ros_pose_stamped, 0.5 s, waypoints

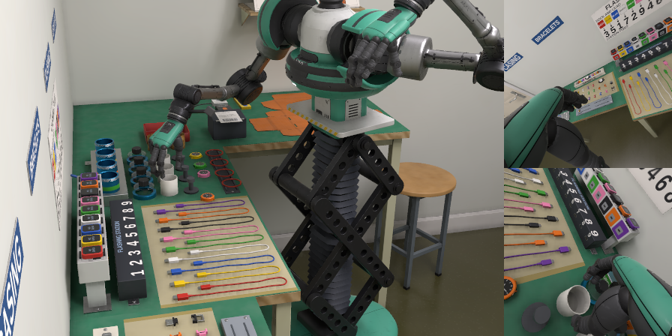R 445 -152 876, 0 -1 -100, 91 42 0, 59, tips 15 11 124, 24 83 125, 6 86 125, -10 40 65, -21 39 59. L 236 476 1279, 0 0 -100, -100 0 0, 96, tips 15 12 123, 21 -106 124, 4 -106 125, -13 -107 122, -28 -104 102. Base. Camera 1070 1506 1634, -44 -81 -39, -88 47 0
right_pose: {position: {x: 0.4450, y: -0.1523, z: 0.8760}, orientation: {x: 0.538, y: 0.843, z: -0.003, w: 0.001}}
right_gripper: {position: 0.0585}
right_thumb: {thumb_x: 0.0152, thumb_y: 0.0114, thumb_z: 0.1244}
right_index: {index_x: 0.0238, index_y: 0.0833, index_z: 0.1254}
right_middle: {middle_x: 0.0060, middle_y: 0.0864, middle_z: 0.1254}
right_ring: {ring_x: -0.0102, ring_y: 0.0402, ring_z: 0.0652}
right_little: {little_x: -0.0213, little_y: 0.0394, little_z: 0.0590}
left_pose: {position: {x: 0.2360, y: 0.4759, z: 1.2790}, orientation: {x: 0.708, y: -0.707, z: 0.000, w: 0.001}}
left_gripper: {position: 0.0960}
left_thumb: {thumb_x: 0.0151, thumb_y: 0.0120, thumb_z: 0.1231}
left_index: {index_x: 0.0211, index_y: -0.1057, index_z: 0.1242}
left_middle: {middle_x: 0.0040, middle_y: -0.1062, middle_z: 0.1253}
left_ring: {ring_x: -0.0125, ring_y: -0.1069, ring_z: 0.1216}
left_little: {little_x: -0.0281, little_y: -0.1044, little_z: 0.1022}
base: {forward: 0.0000, left: 0.0000, turn_left: 0.000}

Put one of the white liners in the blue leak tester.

right_pose: {position: {x: 0.4449, y: -0.1530, z: 0.8535}, orientation: {x: 0.538, y: 0.843, z: -0.003, w: 0.001}}
right_gripper: {position: 0.0642}
right_thumb: {thumb_x: 0.0152, thumb_y: 0.0079, thumb_z: 0.1243}
right_index: {index_x: 0.0238, index_y: 0.0867, index_z: 0.1254}
right_middle: {middle_x: 0.0060, middle_y: 0.0861, middle_z: 0.1253}
right_ring: {ring_x: -0.0102, ring_y: 0.0407, ring_z: 0.0662}
right_little: {little_x: -0.0210, little_y: 0.0393, little_z: 0.0590}
left_pose: {position: {x: 0.2359, y: 0.4758, z: 1.2791}, orientation: {x: 0.708, y: -0.707, z: 0.000, w: 0.001}}
base: {forward: 0.0001, left: -0.0001, turn_left: 0.000}
